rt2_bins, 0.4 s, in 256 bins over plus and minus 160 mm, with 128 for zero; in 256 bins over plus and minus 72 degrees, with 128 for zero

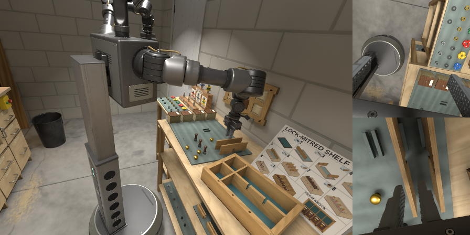R 541 -378 973, 0 0 -100, -35 -93 0, 20. L 423 403 1372, 0 0 -100, 94 -33 0, 110. Base. Camera -287 -786 1519, 59 66 -47, 77 -64 8

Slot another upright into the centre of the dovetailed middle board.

0 131 131 123 128 128 128 209 128 128 128 128 128 128 0 128 128 128
